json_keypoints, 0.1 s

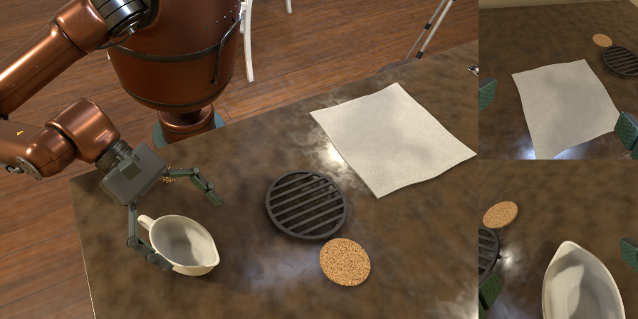R 349 -582 110, 78 -16 -61, -21 -98 0, 138. L 676 90 292, 20 -78 -59, -98 -21 -6, 138. Camera 525 -819 679, -22 58 -78, 94 34 -1
{"right": {"points": [255.3, -562.3, 182.8, 365.1, -504.8, 110.3, 332.2, -659.0, 109.7]}, "left": {"points": [651.9, 183.2, 363.0, 599.3, 73.1, 287.2, 753.4, 106.6, 296.1]}}

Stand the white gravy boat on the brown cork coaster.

{"right": {"points": [222.9, -573.8, 183.4, 333.2, -516.5, 111.3, 300.1, -671.0, 111.0]}, "left": {"points": [652.0, 183.0, 363.0, 599.6, 72.9, 287.0, 753.7, 106.6, 296.0]}}
